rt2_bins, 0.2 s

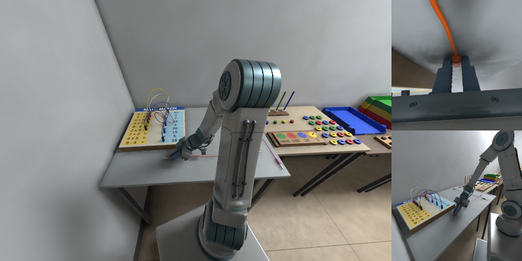R 425 69 17, 23 71 -67, -95 31 0, 13. Base. Head -23 43. Camera 0 117 587, 67 -29 -68, -39 -92 0

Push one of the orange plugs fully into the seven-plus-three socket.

0 129 128 130 128 128 128 255 128 128 128 128 128
